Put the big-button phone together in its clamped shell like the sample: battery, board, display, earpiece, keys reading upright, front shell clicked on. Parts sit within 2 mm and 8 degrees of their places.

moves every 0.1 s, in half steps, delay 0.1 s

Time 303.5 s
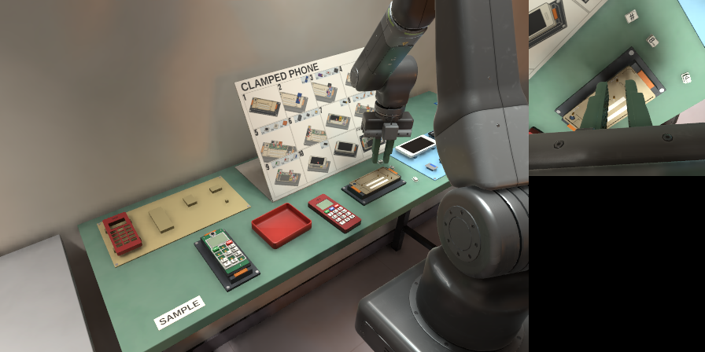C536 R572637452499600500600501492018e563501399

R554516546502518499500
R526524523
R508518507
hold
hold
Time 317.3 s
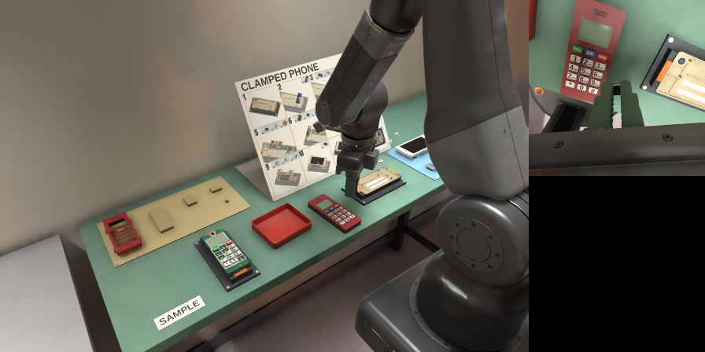C536 R541637415500600500544500590008e548493380

R388498427499438503500
R389500429499436503500
R387500430500436500500
R387500430500438500500
R387500430499440503500
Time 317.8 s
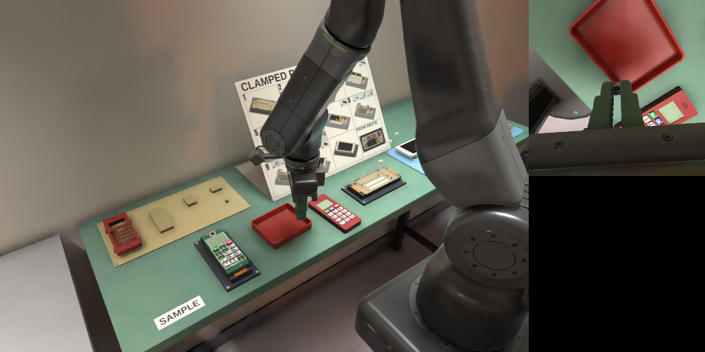C536 R511637397501600501487499599008e532494366

R387500430499444503500
R388500432498452501500
R391500433498464501500
R404504442498478501500
R424508453499488503500
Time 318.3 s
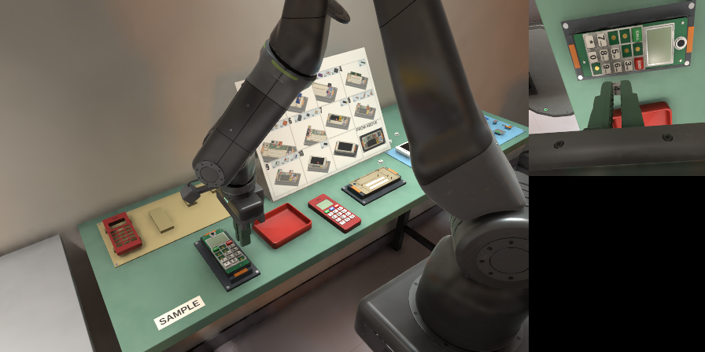C536 R482637379501600501447500585008e520497353

R455514472
R482518489
R496512500
R501504502500500500500
hold
